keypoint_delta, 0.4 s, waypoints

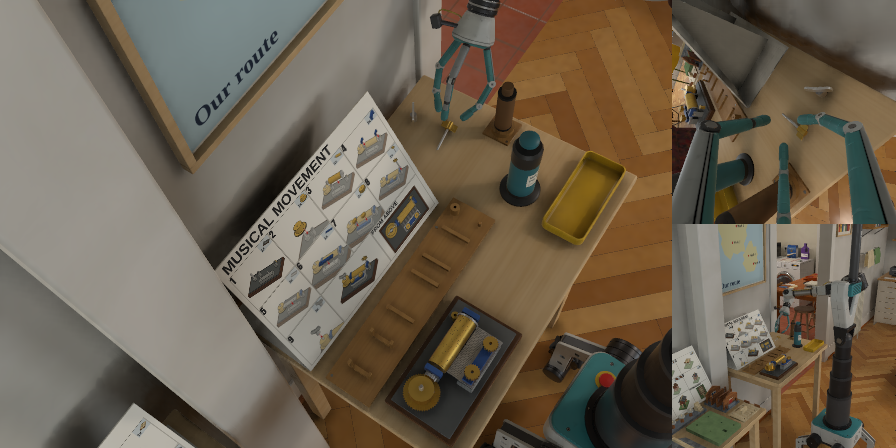R 83 1272 898, -32 74 -59, 35 67 66, 47, tips 0 -30 199, 26 15 200, -26 15 199. Base. Camera 2134, -10 88 46, 99 12 0

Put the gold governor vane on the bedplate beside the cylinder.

R500542498498502504497496497i500500500m500500500 B500500500
